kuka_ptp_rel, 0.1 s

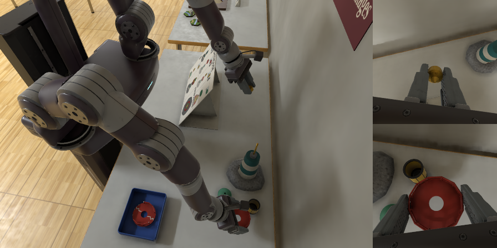R joints 0 63 51 52 132 27 17, 551 -118 76, 52 33 -79, 55 -84 1, 85. L joints 12 -19 88 79 -8 0 163, 450 273 302, 51 11 -85, -15 -97 -22, 24. Torso joints 848. Base. Camera 501 -413 917, -26 56 -78, 92 39 -3

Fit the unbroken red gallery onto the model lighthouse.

R: PTP_REL {A1 -1.43, A2 -3.96, A3 0.50, A4 2.88, A5 -0.69, A6 -0.40, A7 0.73}
R: GRIP(76.6)
L: PTP_REL {A1 -0.01, A2 -0.07, A3 0.08, A4 -0.06, A5 0.01, A6 0.05, A7 0.00}
L: GRIP(15.3)
